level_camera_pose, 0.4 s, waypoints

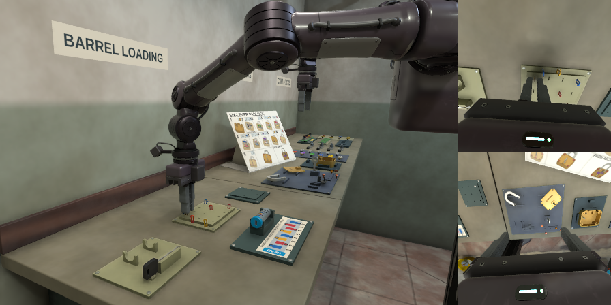R 294 39 1158, 0 100 0, 43 0 90, 110. L -101 289 730, 4 100 -2, 45 0 89, 10. Base. Camera 325, 0 19 98, 100 -3 0
R573510540500600500543500590110 L475572433504600498545500589010 B500500500

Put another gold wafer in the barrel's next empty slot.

L475572432503600498544500590000
